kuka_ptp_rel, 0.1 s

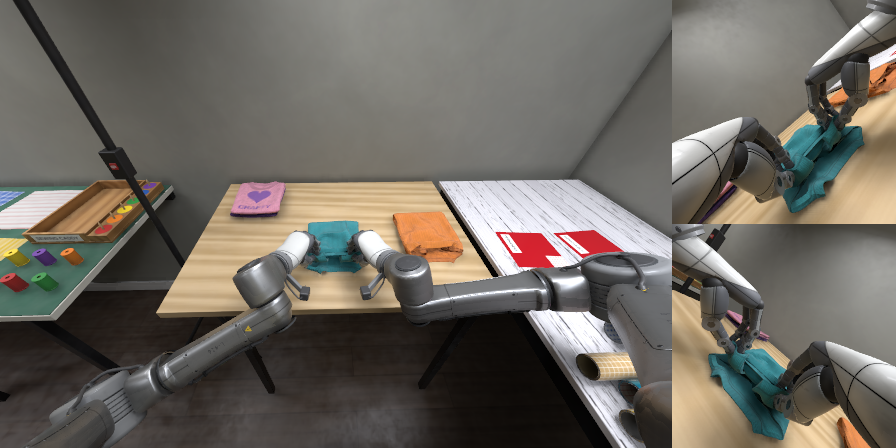R joints 55 53 -87 122 -16 -59 97, 607 -71 46, 46 19 -87, 80 33 50, 0, tips 18 47 132, 25 62 135, 6 61 135, -12 58 132. L joints 25 30 -49 122 -8 -61 50, 608 51 47, 46 -19 -87, -80 33 -50, 0, tips 18 -46 132, 25 -62 135, 6 -61 135, -11 -57 132. Torso joints 633. Base. Camera 140 -3 561, 76 -2 -65, -3 -100 0

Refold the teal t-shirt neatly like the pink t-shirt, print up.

R: PTP_REL {A1 -0.13, A2 0.10, A3 0.06, A4 -0.22, A5 -0.13, A6 0.32, A7 0.06}
L: PTP_REL {A1 -0.05, A2 0.09, A3 0.04, A4 0.05, A5 0.03, A6 0.05, A7 0.00}
